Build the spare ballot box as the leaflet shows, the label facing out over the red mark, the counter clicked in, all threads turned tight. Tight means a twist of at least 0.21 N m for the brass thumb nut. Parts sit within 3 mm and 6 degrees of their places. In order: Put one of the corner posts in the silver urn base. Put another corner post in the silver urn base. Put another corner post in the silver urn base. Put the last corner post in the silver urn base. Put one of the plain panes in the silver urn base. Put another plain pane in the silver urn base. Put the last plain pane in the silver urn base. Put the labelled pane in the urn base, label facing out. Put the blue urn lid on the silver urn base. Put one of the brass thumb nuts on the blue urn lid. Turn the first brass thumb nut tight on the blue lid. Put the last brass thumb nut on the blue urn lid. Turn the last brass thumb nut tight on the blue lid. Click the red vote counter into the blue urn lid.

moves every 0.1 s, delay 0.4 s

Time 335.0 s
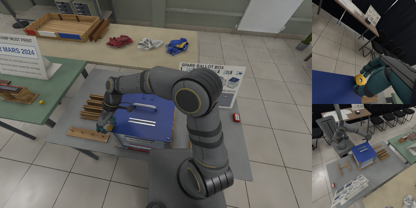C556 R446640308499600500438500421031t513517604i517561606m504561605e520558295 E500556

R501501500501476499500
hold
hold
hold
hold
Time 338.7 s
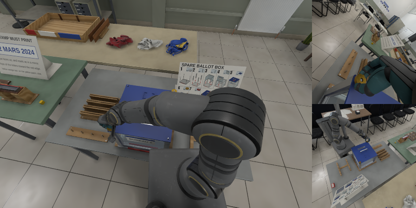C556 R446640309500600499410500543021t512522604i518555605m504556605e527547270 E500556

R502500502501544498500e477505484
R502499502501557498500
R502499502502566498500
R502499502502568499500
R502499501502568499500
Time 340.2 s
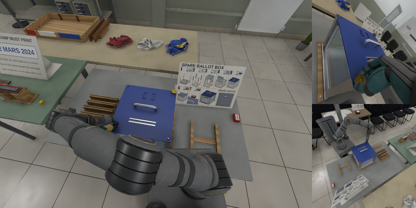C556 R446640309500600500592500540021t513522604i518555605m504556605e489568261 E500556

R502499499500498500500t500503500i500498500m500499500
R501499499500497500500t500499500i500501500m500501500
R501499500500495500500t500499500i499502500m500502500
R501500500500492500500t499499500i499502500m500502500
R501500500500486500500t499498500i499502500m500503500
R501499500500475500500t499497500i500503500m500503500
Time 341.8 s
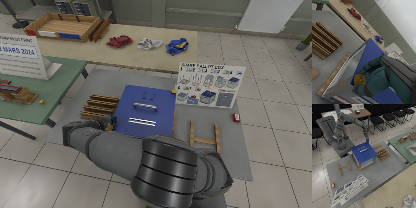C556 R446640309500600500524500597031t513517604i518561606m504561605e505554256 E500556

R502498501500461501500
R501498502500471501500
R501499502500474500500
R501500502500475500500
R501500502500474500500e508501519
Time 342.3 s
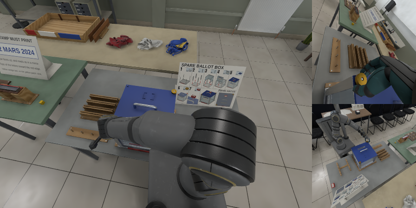C556 R446641308501600500434501575031t513517604i518561605m504561605e522547263 E500556

R501499500500472500500
R501498501499469501500
R500498500499467501500
R500499501499464501500
R500499500499453501500
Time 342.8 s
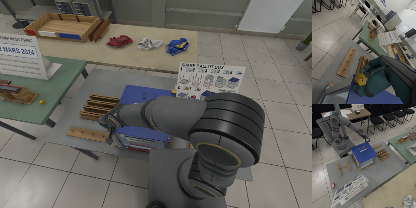C556 R446641309501600500410501543031t513517604i518561605m504561605e526547269 E500556

R501499501500442501500
R501499501500435501500
R502500502500434500500
R502500502500434499500
R502501502500434499500
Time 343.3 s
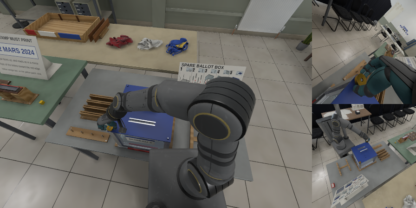C556 R446640309500600500400500492031t513517604i518561605m504561605e527549279 E500556

R502501501500434499500
R502501501500436499500
R502501501501443499500e463531508
R501500501501455499500
R501500500501473499500
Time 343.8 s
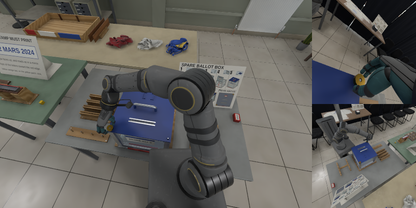C556 R446640308499600500452500412031t513517604i518561605m504561605e518561298 E500556

hold
hold
hold
R501500500500500500500t500504500i500497500m500495500
Rt500505500i500496500
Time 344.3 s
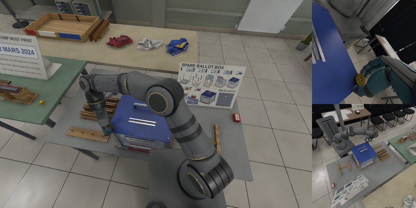C556 R446640309500600500528500404031t513517604i518561605m504561605e505573303 E500556

Ri500496500m500495500
Rt500499500i500496500m500495500
Rt500502499i500499500m500499499
Rt501514497i500494498m500496498
Rt502524493i500488496m500494497
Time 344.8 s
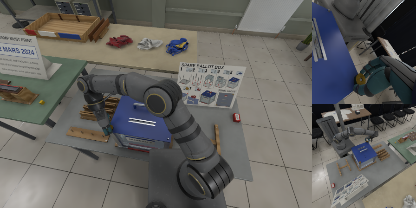C556 R446640309500600500531500405026t513519604i518559605m504557605e505573302 E500556

Rt503527491i499485495m500491497
R501499500500506500500
R501499500500520500500i499485495m501490496
R501499500500538500500t502526490
R501499500500554500500
R501499499500563500500
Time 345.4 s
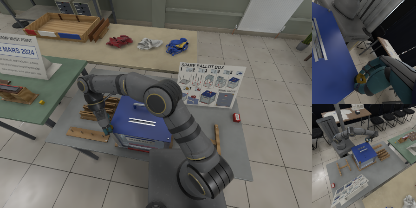C556 R446640309500600500530500405021t513522604i518556605m503556605e505573302 E500556

R501499499500567501500
R500499499500567501500
R500499500500567501500
R500499500500567500500
R500499500500568500500
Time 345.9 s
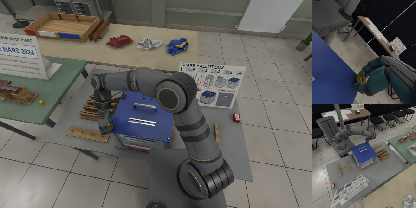C556 R446640309500600500474500403021t513522604i518556605m504556605e514565301 E500556

R501499500500563500500
R501499500500550500500
R501500501501537500500
R501500501501529500500
R501500501501527500500
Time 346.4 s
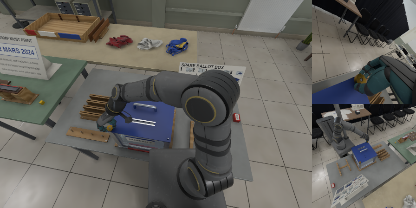C556 R446640309501600500404500473021t512522604i518555604m504556605e526551284 E500556

R501500501500527500500
R501500500500526500500e492499480
R501500500500526500500
R501499501500527500500
R501499501500527500500
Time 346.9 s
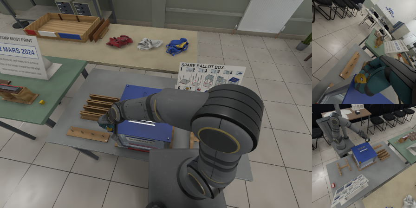C556 R446640309500600500406500534021t512523604i518556605m504556605e527547272 E500556

R501499501500530500500t505524491m500488496
R501499502500542500500
R501499502501556500500e470509481
R501499502501565500500
R501499501501568500500
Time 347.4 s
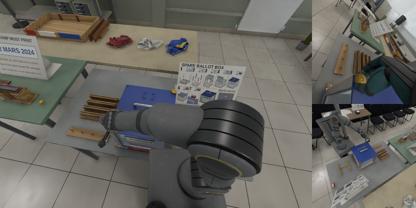C556 R446640308500600499426501567021t512523604i518556605m504557605e524547265 E500556

R501499501501569500500
R501499501500569500500
R501499501500569500500
R501499501499567500500
R502500500499560500500
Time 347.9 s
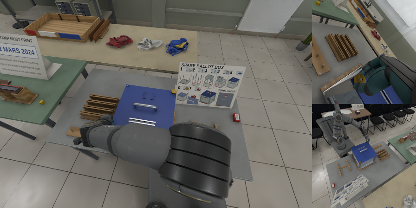C556 R446640309499600500496500600021t514522604i518556605m503555605e512551258 E500556

R502500500499550500500t501525490
R501499500499531500500
R501499500499515500500
hold
R501499500499501500500
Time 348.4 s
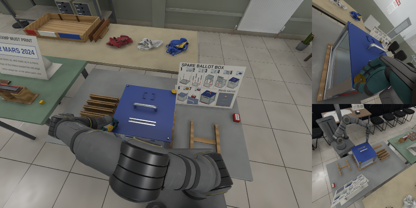C556 R446640309500600501583500556021t514522604i518556605m503555605e492565259 E500556

hold
hold
R501499500499499500500t500518494i499489497m500493497
R501499500500498500500t500505499i500497499m500498499
R501499500500497500500t500499500i500501500m500501500
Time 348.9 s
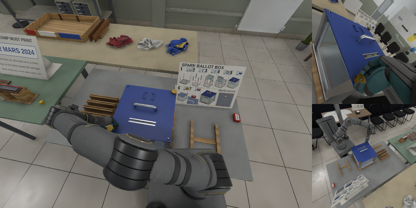C556 R446640309500600501595500531021t514522604i518556605m503555605e488570262 E500556

R501499500500496500500t500499500i500501500m500501500
R501499500500493500500t500499500i500501500m500502500
R501499500500488500500t500498500i500502500m500502500
R502499500500476500500t500497500i500503500m500503500
R501500501500464501500
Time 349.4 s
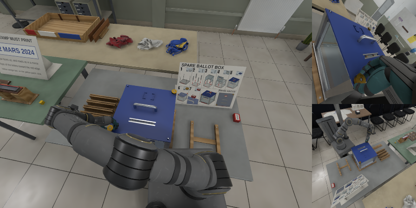C556 R446640309500600500595500532023t514521604i518557605m503556606e488570262 E500556

R501500501500450501500i500501500m500502500e529473483
R501499501500441500500t499499500i500499500
R501499500500436500500t499500500i500499500
R501499500500434500500i499500500
R501499500500434500500
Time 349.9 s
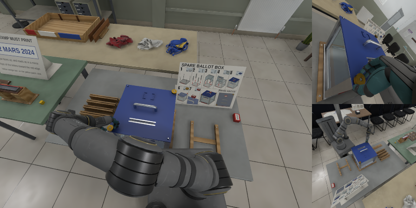C556 R446640309500600500583500556030t514518604i518561605m503560606e492566259 E500556

R501499500500434500500i500501500
R501500500500436500500
R501501500499439500500
R501500500499449500500
R501498501499461501500
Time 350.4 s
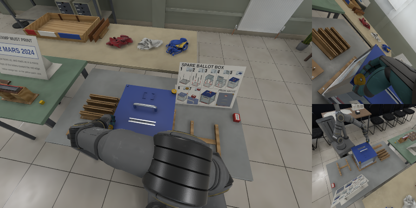C556 R446640309500600500503500600031t513517604i518560605m503561606e510552257 E500556

R501498502500471501500
R502499502500475501500
R502500502500475500500
R501499501500473500500e507500520
R500499501500471500500
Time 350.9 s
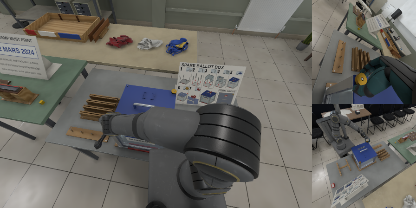C556 R446640308501600500427501568031t513517604i518561605m503561606e523547264 E500556

R500499501499469501500
R500498501499468501500
R500498500499464501500
R500499500500453501500
R501500501500442501500
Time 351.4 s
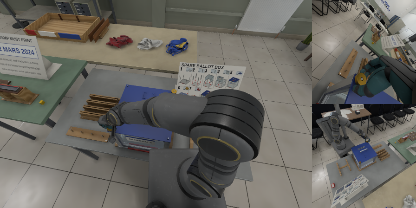C556 R446641309501600500406501535031t513517604i518561605m503561606e526547271 E500556

R501500502499436500500
R502500502499434500500
R502500502500434499500e473532539
R502500501500434500500
R502501501500434499500
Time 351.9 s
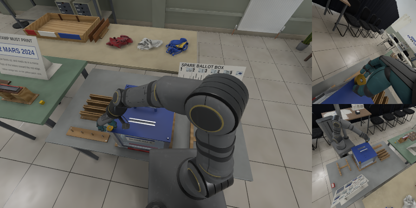C556 R446640308500600500404500474031t513517604i518561605m503561606e526550284 E500556

R502501501500436499500
R502501501501442499500
R501500501501455500500
R501500500501473499500
R501500500
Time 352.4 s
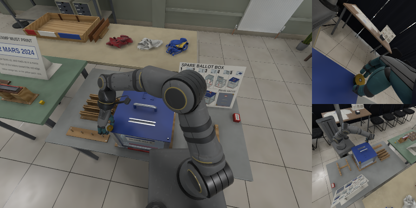C556 R446640308499600500470499404031t513517604i518561605m503561606e515564300 E500556

hold
hold
Rt500504500i500496500m500495499
Rt500505500m500494499
Ri500496500
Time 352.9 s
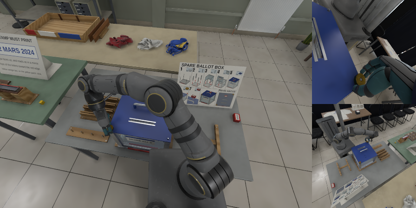C556 R446640309500600500530500405031t513517604i518561605m503561606e505574303 E500556

Rt499499500i500496500m500495500
Rt500503499i500499500m500499500
Rt501514497i499493498m500497499
Rt502524492i499487496m501494497
Rt502527491i499485495m501492497
R501499500500506500500i499484494m501490496
R501499500500520501500
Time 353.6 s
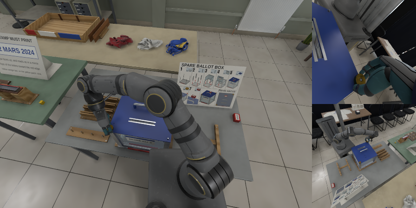C556 R446640309500600500530500405025t513519604i518557605m503556605e504574303 E500556

R501499500500538501500
R501499500500554501500t502526490
R500499500500563500500e534464483
R500499500500567500500
R500499500500567500500
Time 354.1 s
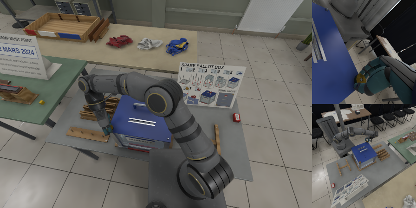C556 R446640309500600500523500403021t514522604i518556605m504555605e506573303 E500556

R500499500500568501500
R500499500500567501500
R501500500500568501500
R501500501500562500500
R501499501500550500500
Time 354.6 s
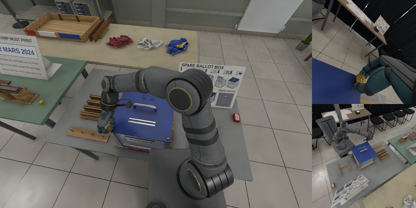C556 R446641309500600500437501422021t514522604i517556605m504555605e520558295 E500556

R501500501500537500500
R501500501500530500500
R501500501501527500500
R501500501501527500500
R501500500500525500500
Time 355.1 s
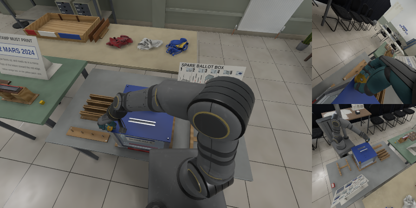C556 R446641309500600500400500508021t513523604i517556605m504556605e527548277 E500556

R501500500500525500500
R501500501500525500500
R501499501500525500500e491501486
R501499501500526500500
R501499501500537500500
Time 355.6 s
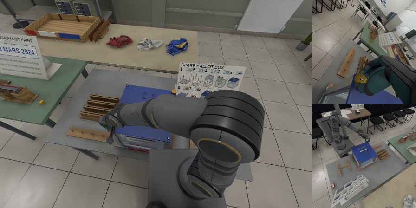C556 R446641309500600500412500548021t513523604i517556605m504556605e526547269 E500556

R501499502501551500500
R501499502501563500500
R501499502501568500500
R502499502500569500500
R502499501500568500500e450530490
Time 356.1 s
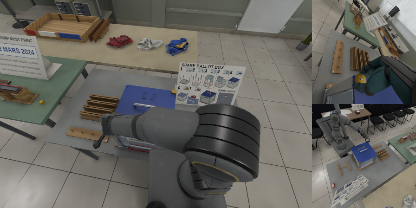C556 R446641308500600499438501579021t513523604i517556605m504556605e522547263 E500556

R502499501500568499500
R502499500500568499500
R502500500500563500500
R502499500500554500500
R502499500499536500500
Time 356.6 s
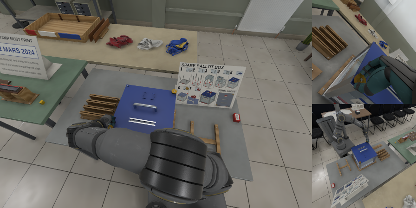C556 R446641309499600500532500595021t514522604i517556605m504556605e505555258 E500556

R502499500499519500500
hold
hold
hold
R501499500500498500500t500516496i500491498m500494498
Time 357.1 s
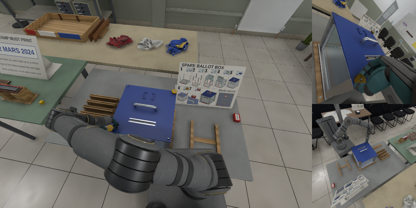C556 R446641309500600501593500536021t514522604i517556605m504556605e489569261 E500556

R501499500500497500500t500503500i500498500m500499500
Rt500499500i500501500m500501500
R501500500499496500500t500499500i500501500m500502500
R501500500499493500500t500499499i500502499
R501500500500487500500t500498500i500502500m500503500
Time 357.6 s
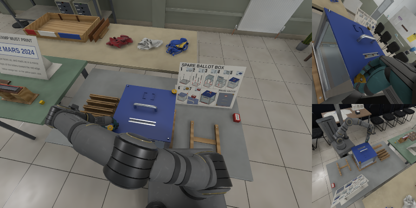C556 R446641309500600500595500531022t514522604i518556605m504556605e488570262 E500556

R501499500500476500500t500497500i499503500
R501499501500463500500
R501499501500450500500i499500500m500501500
R501499501500441500500t499500500i500499500m500501500
R501499500500436500500
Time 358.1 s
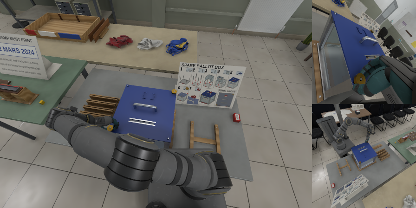C556 R446641309500600500591500541028t514519604i518559605m504559605e489569261 E500556

R501499500500434500500i501500500
R501499500500434501500t499500500
R501500500500434501500
R501500500499436500500i500501501
R501500500499439500500
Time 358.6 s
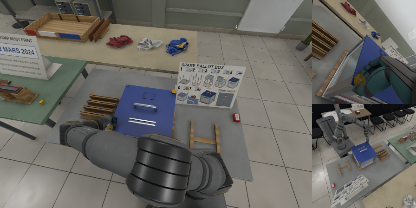C556 R446641309500600500533500594030t514517605i517560605m504561605e501557257 E500556

R501499501499450500500
R501499501500462501500
R501499502500472501500
R502499501500475501500
R502499502500476500500
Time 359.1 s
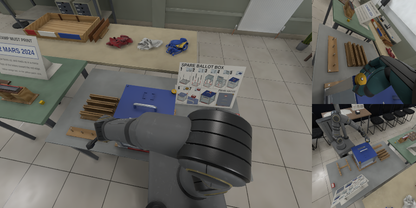C556 R446641308501600499440501580031t513517605i518561606m504561605e520548262 E500556

R502499501500474500500
R500500501500472500500
R500499501499470501500e505503522
R500499501499469501500
R500498501499466501500
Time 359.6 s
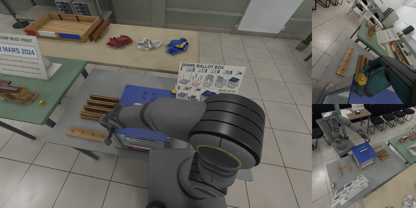C556 R446641309501600500412500548031t513517605i518561606m504561605e525547268 E500556

R500499500500456500500
R500499500500444500500
R501499501500436500500
R502500502499434500500
R502500502499434500500
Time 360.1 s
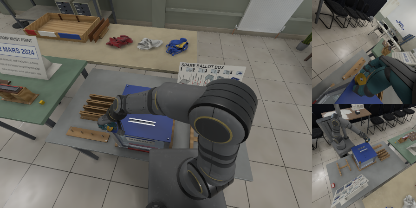C556 R446641309500600500400500503031t513517605i518561606m504561605e527548276 E500556

R502501502500434500500t500501500
R502501502500434500500
R502501501500435499500
R502500501500441499500
R501500501501451499500
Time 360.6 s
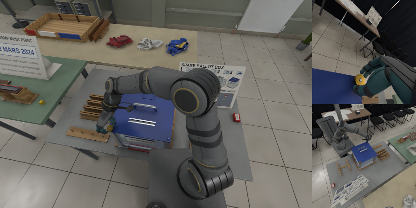C556 R446640308499600500440500420032t513517605i518561606m504561605e521557294 E500556

R501500500501470499500
R501500500501486499500
hold
hold
R501500500
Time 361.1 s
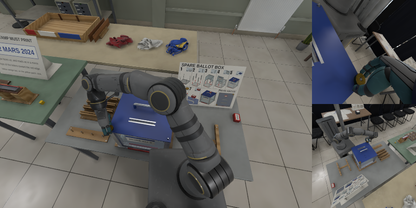C556 R446640309499600499524499403031t513518605i518561606m504561605e507572303 E500556

Rt500504500i500494500m500496500
Rt500505500i500493500m500495500
Rt500505500i500492499m500495500
Rt499500500i500498499m500495500
Rt500502500i500496499m500499500
Rt501513496i499489497m500497498
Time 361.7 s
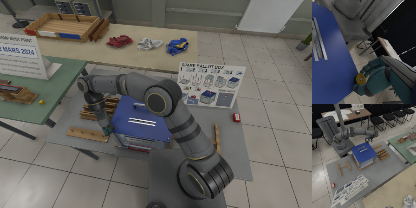C556 R446641309500600500531500405027t513519605i518558606m504559605e505574303 E500556

Rt502523493i499484495m500494497
Rt501521493
Ri499484495
Rt501522492i499483494m500493497
Rt502524491i499481493m500492497
Rt502526491i499480493m501491497
hold
Rt502526490
Rt503526490
Ri500486495
hold
Rt502526490i500485495
hold
Rt501525490
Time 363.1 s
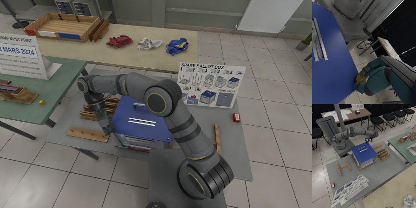C556 R446641309500600500530500405021t513522604i517556606m504555605e505574303 E500556

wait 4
R501499500500516500500
R501499500500533500500
R501499499500551501500
R501499499500560501500
R501499499500565500500
R501499499500567500500e532462468
R500499500500567500500
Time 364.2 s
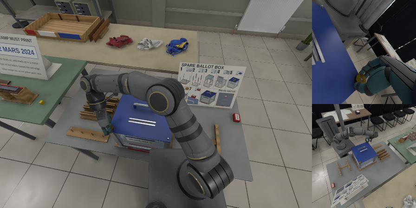C556 R446641309500600500515500401021t514522604i519556606m504556605e507572303 E500556

R500499500500567500500
R500499500500567500500
R500499500501565500500
R501499501501554500500
R501499501501540500500
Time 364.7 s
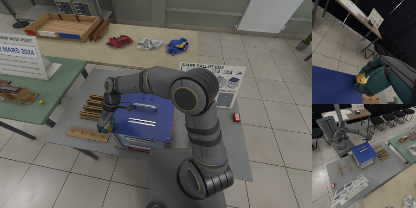C556 R446641308500600500427500431021t512522604i518555605m504556605e522556293 E500556

R501499501501530500500
R501499501501527500500
R501499501500526500500
R501499501500526500500
R501499501500525500500
